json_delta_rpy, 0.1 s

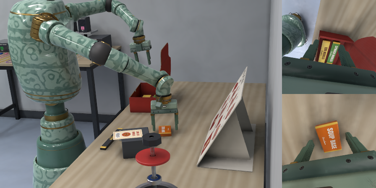R 538 -356 26, 0 1 -100, -100 9 0, 86. L 483 182 190, 12 -3 -99, 96 -25 12, 54. Base. Camera 412 -1878 686, 2 95 -31, 100 -4 -7

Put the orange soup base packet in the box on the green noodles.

{"right": {"position": {"x": -0.1, "y": -0.3, "z": -1.8}}}
